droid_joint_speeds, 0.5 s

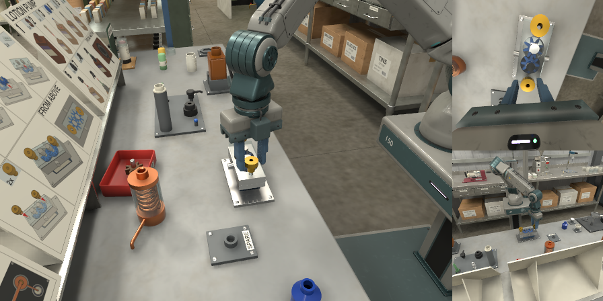R joints 32 46 59 98 -45 62 -66, 577 73 897, -1 0 -100, -95 -31 1, 38. Torso joints 462. Base. Camera 681 594 1296, -8 -81 -57, -99 13 -4

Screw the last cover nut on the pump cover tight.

[0.14, 0.27, 0.36, -0.01, -0.33, 0.25, -1.84, 0.65, 0.000, 0.000, 0.000, 0.000]
